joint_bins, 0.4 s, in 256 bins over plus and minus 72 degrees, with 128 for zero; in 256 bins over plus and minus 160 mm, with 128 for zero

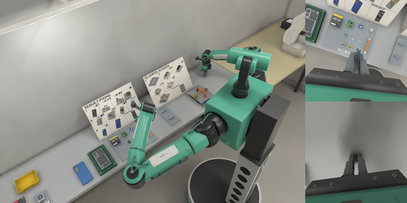R joints 67 63 -84 76 -97 74 -1, 604 -532 15, -1 0 -100, 25 -97 0, 10. L joints 65 74 -59 134 -111 86 -123, 485 330 235, 41 0 -91, -1 -100 0, 11. Torso joints 650. Base. Camera -288 865 1357, 54 -45 -71, -71 -70 -9

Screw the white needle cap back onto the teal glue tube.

129 130 129 130 128 129 128 17 127 127 129 127 130 124 129 23 128 128 128 128
